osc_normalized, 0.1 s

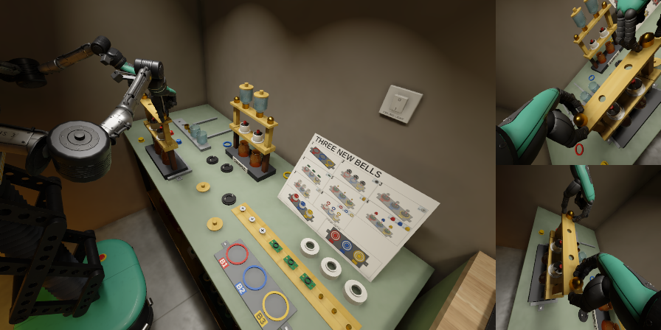R 519 -8 1049, 0 -2 -100, 49 87 -2, 31, tips 15 24 125, 24 70 125, 6 70 126, -10 40 65, -21 39 58. L 516 225 1051, 0 1 -100, -96 29 0, 29, tips 16 -25 124, 24 -69 126, 6 -69 125, -10 -40 62, -21 -40 56. Base. Camera 305 -808 1443, 48 61 -62, 81 -59 4

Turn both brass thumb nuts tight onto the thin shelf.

[-0.003, 0.004, 0.000, 0.000, 0.001, 0.281, 0.57, 0.000, 0.000, 0.000, 0.000, 0.000, 0.000, 0.000, 0.000, 0.000, 0.000, 0.000, 0.000, 0.000, 0.000, 0.000, 0.000, 0.000, 0.000, -0.009, -0.007, 0.284, 0.59, 0.000, 0.000, 0.000, 0.000, 0.008, 0.001, 0.000, 0.000, 0.000, 0.000, 0.000, 0.000, 0.000, 0.000, 0.000, 0.000, 0.000, 0.000]
